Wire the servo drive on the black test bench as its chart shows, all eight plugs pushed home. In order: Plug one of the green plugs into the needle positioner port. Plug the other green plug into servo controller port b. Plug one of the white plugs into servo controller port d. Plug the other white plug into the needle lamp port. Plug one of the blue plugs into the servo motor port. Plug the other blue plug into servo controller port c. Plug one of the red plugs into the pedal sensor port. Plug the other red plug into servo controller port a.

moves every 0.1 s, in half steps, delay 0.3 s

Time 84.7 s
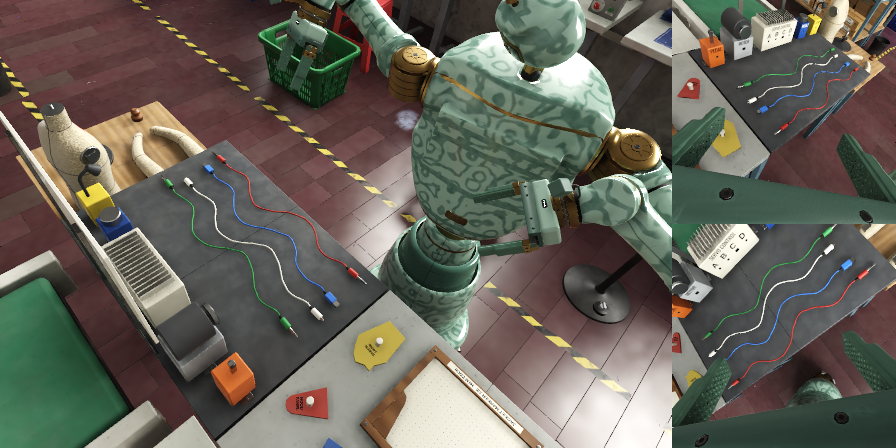C551 R485639458466588466468522592110e521624538 L577646368416553513512495599110e682649332

hold
R502494502e515478506 L500492500e506482501
R502478502e535440512 L502478502e511462505
R502462504e541414513 L504462502e511452509
R502454502e539408511 L504454502e507452509
R500456500e534414506 L500458500e503458508
R498466498e528426505 L498468498e505468509
R498482498e524442503 L498484498e505480509
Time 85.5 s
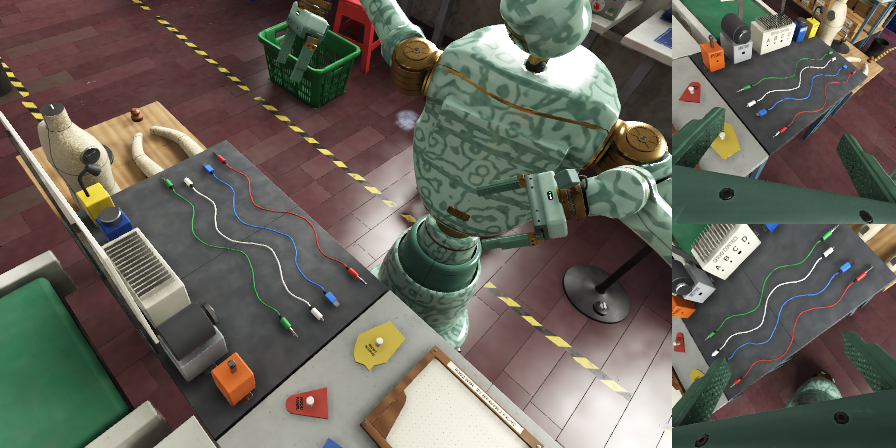C551 R485632458466588467468522592110e528607540 L577639368416553513512495599110e684639333

R500496500e516470500
hold
hold
hold
R512492497486492502460e498548518 L499502490500496500460
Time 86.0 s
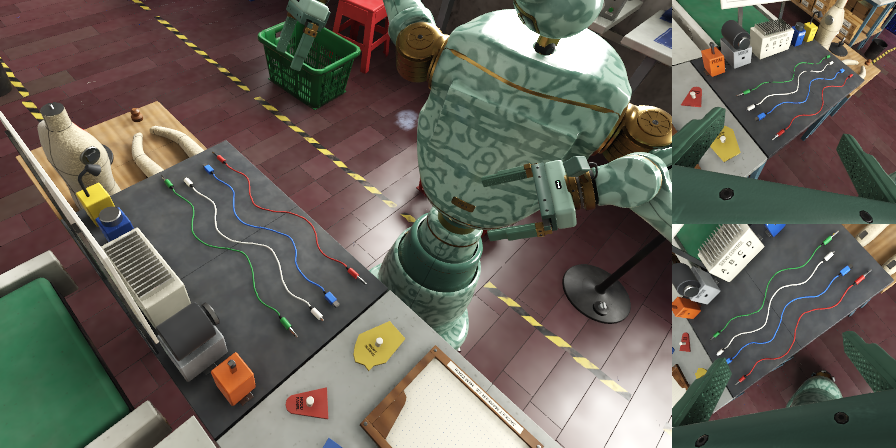C551 R485628458466588467468522592110e533595540 L577635368416553513512494599110e684635335

R523484491468482502460e504590533 L497508477500490500460
R531474490452472500460e518612534 L492512465500484502460
R537466490438466497470e527630529 L492514453500480502460
R535458492429464490500e518636514 L493518443500476502470
R527452495423464483500e504636496 L493522437502472502500
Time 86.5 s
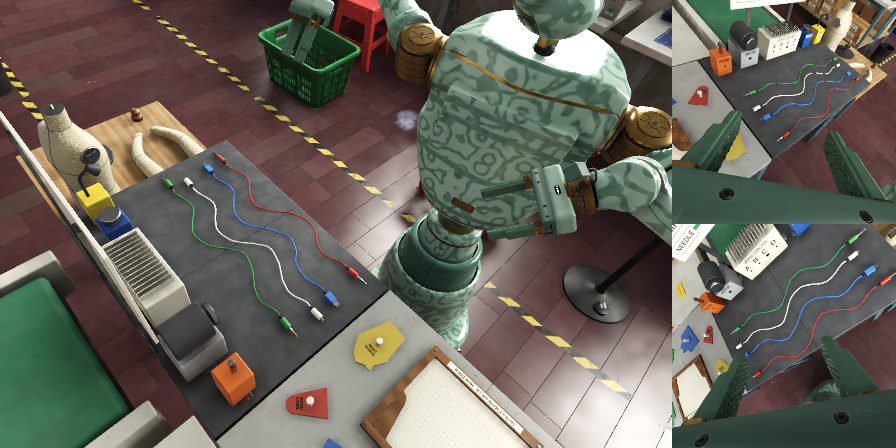C551 R489624456471577444456542580070e535611545 L576637363415552507505494600070e685636335

R509452495423468473500 L494524433502470502500
R489452493426474465500 L496522433502468502500
R469458486432484460500 L498522435502468502500
R456464481439492453500 L502524436502470502500
R439476471446500447500 L503526438502470502500
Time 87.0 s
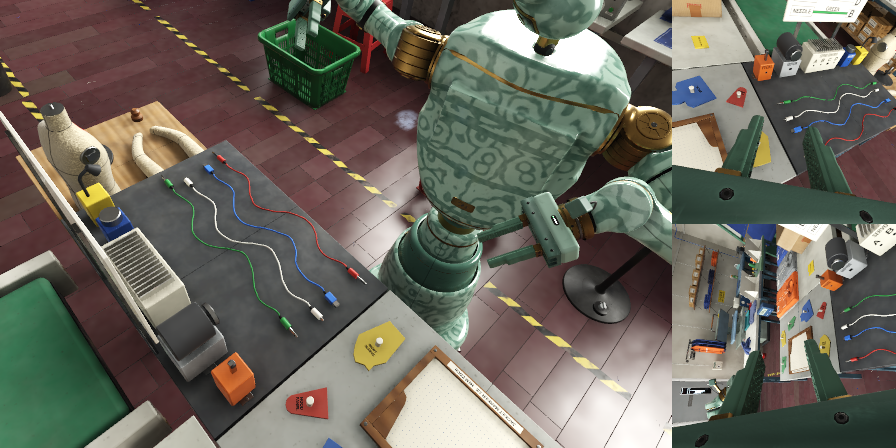C551 R494611454505520402455588515040e535645543 L574642346415551486479492597040e686640336

R426488459454508446500 L505524440502468502500
R420504446466516444500 L509526443502468502500
R417520434477522443500 L511528445502468502500
R420536424486528446500 L512528449504468502500
R426550415496534449500 L514528453504468502500
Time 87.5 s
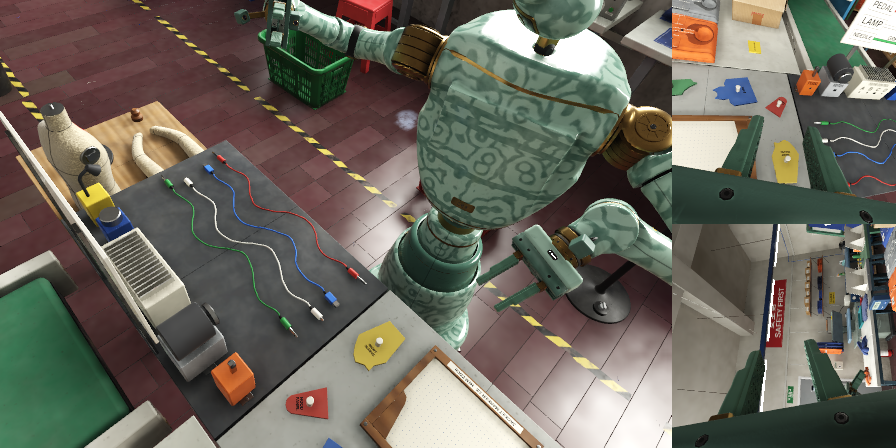C551 R478605446503472404497596471040e528656536 L574649330421550465454490588040e686644337

R432566407508538453500 L513532455502466500500
R445578405517540458500 L515534459502468500500
R459586405527540463500 L516534466504468500500
R473596404536538470500 L518534468504468500500
R491606404545534477500 L519538472504468498500
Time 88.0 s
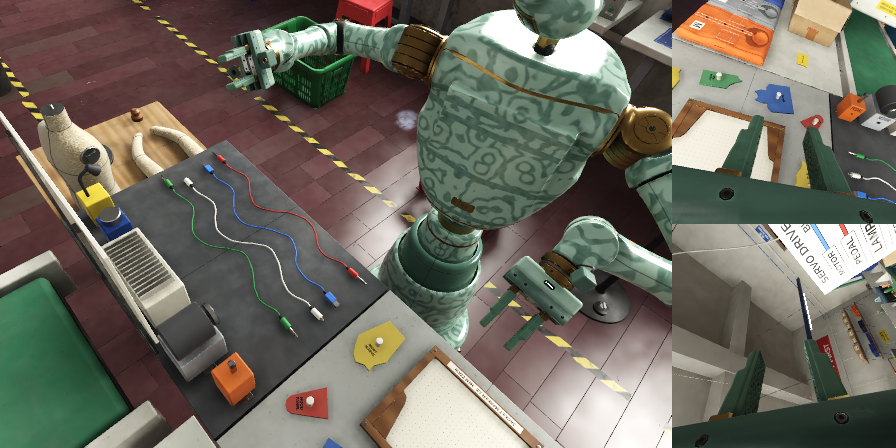C551 R455621420457478412534586462040e512646531 L578658315436550442428486568040e682650338

R505610408552532484500 L519538476504468498500
R520612416561528491500 L518538482502470498500
R533610423567522498500 L522538486502470498500
R546604431570514506500e453468337 L523540491502470496500
R555598440571506510500 L523540493503470494500
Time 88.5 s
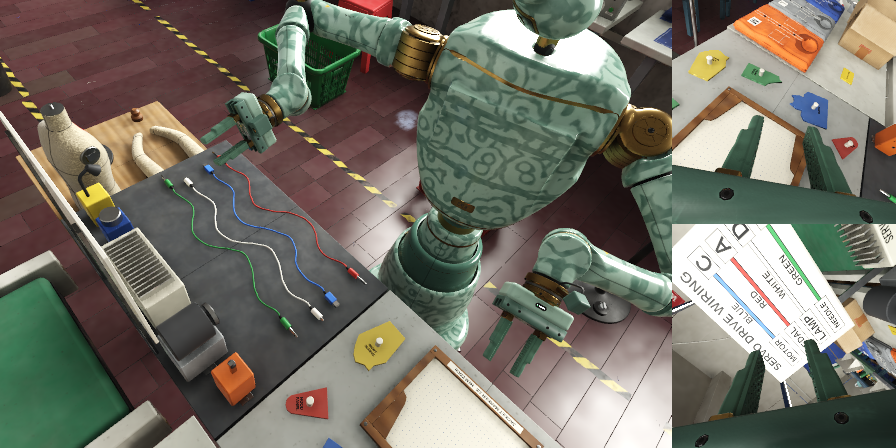C551 R453650394431524432543590489040e486625503 L583669307456553428411484542040e677657339

R560588451575500515500 L523540497503470494500
R567582460576492519500 L524538503501468494500
R572574466578484523500e523498358 L525538507501468494500
R574564474578478525500e534500369 L525536509499470492500
R572552484578472525500 L525534511499470490500
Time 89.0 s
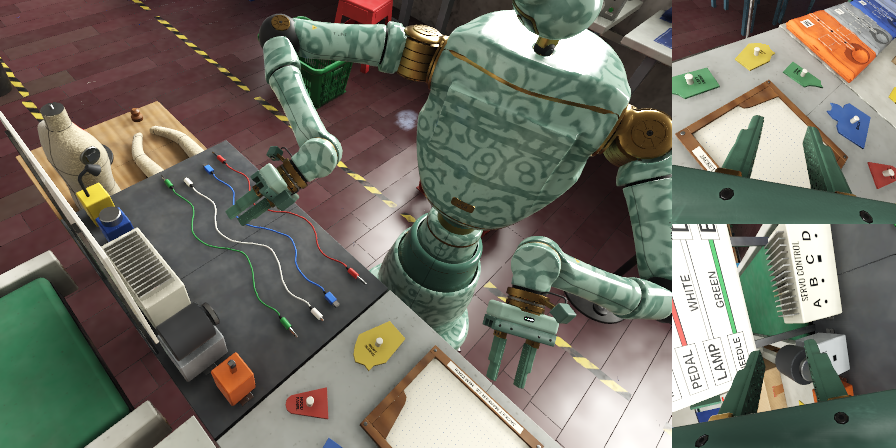C551 R467677380423552462531581549040e480620461 L589680306481556420402487514040e670666343

R570542490576466523500 L524532515499472490500
R561532495572464521500e529522441 L522528517497474490500
R553520498564466518500e523522458 L522524517497476490500
R540512499549472512500e522506464 L516516514497480492500
R528504499533480508500e515500478 L513510512497488494500
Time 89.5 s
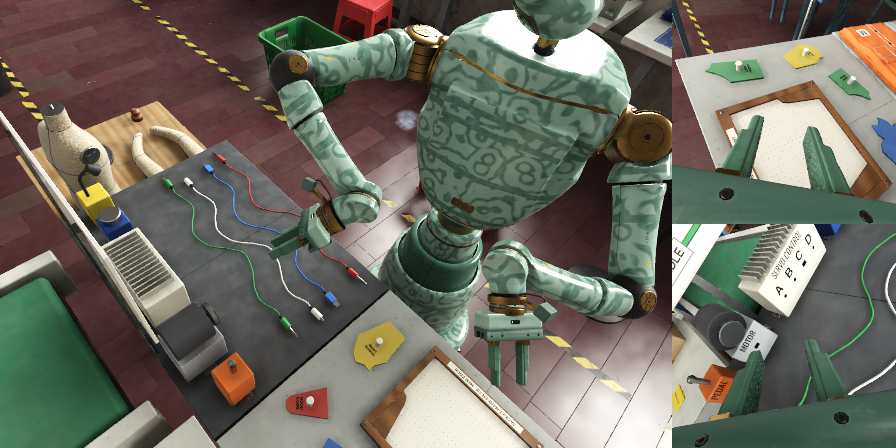C551 R484690375419554478498535594040e488621436 L595689308506557418401495489040e663675349

R514500500518490504500e507498489 L507504507498494496500
hold
R500500500500500500500 L500500500
hold
R502498500
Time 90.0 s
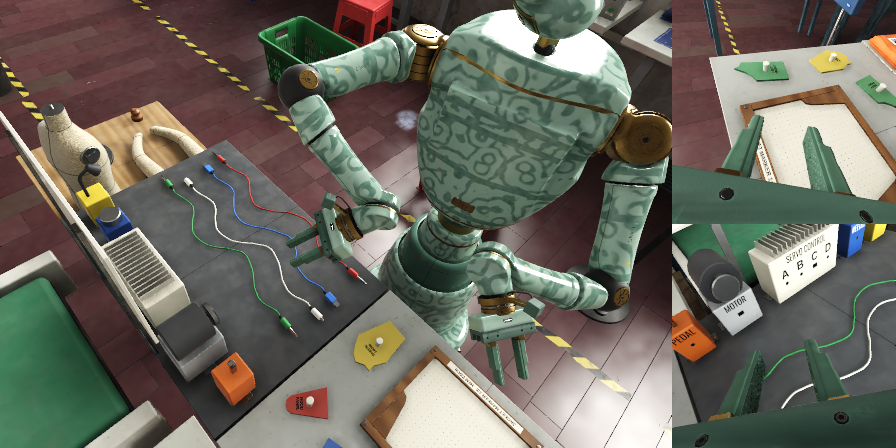C551 R492692375418554481477500597040e493623427 L599693311520554418403500477040e657683357

B500495498
B501487494
B501478490
B501470485
B501462482
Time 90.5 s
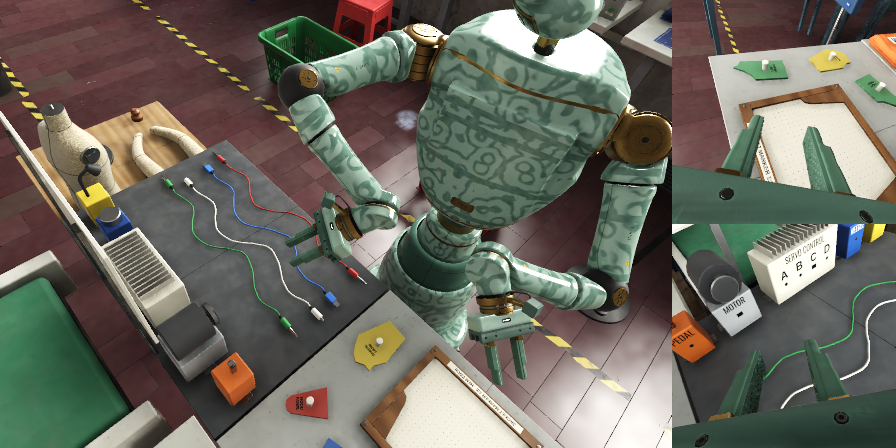C551 R490692377418554481478499597040e490623430 L596693312519555418403500477040e654683357

B501455479
B501450477
B502446475
B502444473
B501442473
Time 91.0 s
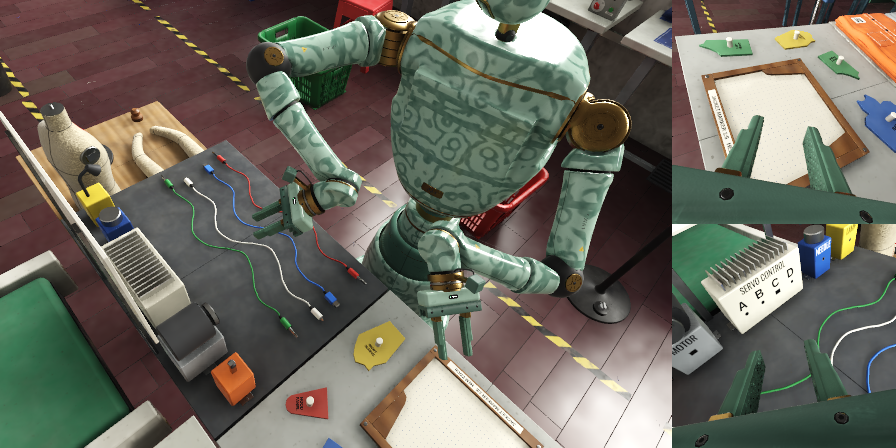C551 R465692398417554487485500599040e470623450 L566693325513554417401500485040e628683366

B501442473
B501445474
B501449476
B502454478
B502460481
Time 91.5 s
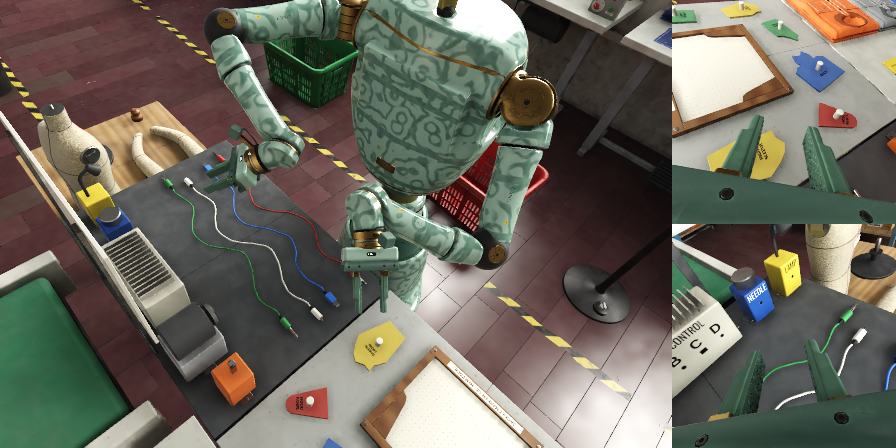C551 R436692428416554495494500600040e448623476 L529693346505554416400500494040e599683379

B501467485
B501475489
B500484493
B500493497
B503498499
